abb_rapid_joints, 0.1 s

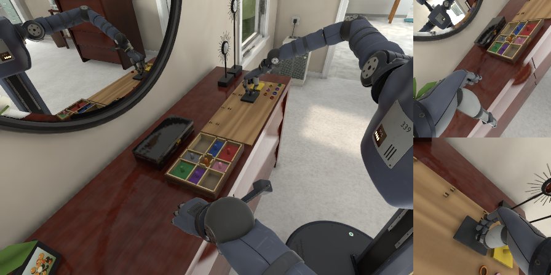R joints 16 96 -42 87 86 -28 19, 460 -630 829, 0 0 -100, 95 -30 0, 6, tips 15 36 125, 24 57 125, 6 58 126, -10 41 59, -21 39 54. L joints 101 63 -101 109 -90 51 -173, 539 226 951, 0 0 -100, -77 64 0, 96, tips 15 12 123, 21 -106 124, 4 -106 125, -13 -107 122, -28 -104 102. Torso joints 628. Base. Camera 443 475 1461, 19 -73 -65, -98 -18 -9
T_ROB_R: MoveAbsJ [15.8,96.1,-41.7,86.8,85.8,-28.4,18.5], vmax, fine, tool0;
T_ROB_R: g_MoveTo 6.1;
T_ROB_R: Set_thumb [15.2,36.4,124.9];
T_ROB_R: Set_index [23.6,57.5,125.1];
T_ROB_R: Set_middle [6.2,57.6,125.7];
T_ROB_R: Set_ring [-10.0,41.2,59.1];
T_ROB_R: Set_little [-21.1,39.1,53.8];
T_ROB_L: MoveAbsJ [101.1,62.8,-100.5,108.7,-90.0,51.0,-172.8], vmax, fine, tool0;
T_ROB_L: g_MoveTo 96.0;
T_ROB_L: Set_thumb [15.0,12.0,123.1];
T_ROB_L: Set_index [21.1,-105.7,124.2];
T_ROB_L: Set_middle [4.0,-106.2,125.3];
T_ROB_L: Set_ring [-12.5,-106.9,121.5];
T_ROB_L: Set_little [-28.2,-104.4,102.2];
Set_torso [627.9];
Set_base [0.0,0.0,0.0];

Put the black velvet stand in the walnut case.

T_ROB_R: MoveAbsJ [16.4,97.5,-41.4,87.7,87.2,-29.3,18.1], vmax, fine, tool0;
T_ROB_R: g_MoveTo 0.0;
T_ROB_R: Set_thumb [15.3,45.2,122.5];
T_ROB_R: Set_index [22.8,53.4,123.6];
T_ROB_R: Set_middle [6.0,53.2,123.7];
T_ROB_R: Set_ring [-10.0,41.7,57.0];
T_ROB_R: Set_little [-20.7,40.5,52.3];
T_ROB_L: MoveAbsJ [101.1,62.9,-100.5,108.8,-90.0,51.0,-172.8], vmax, fine, tool0;
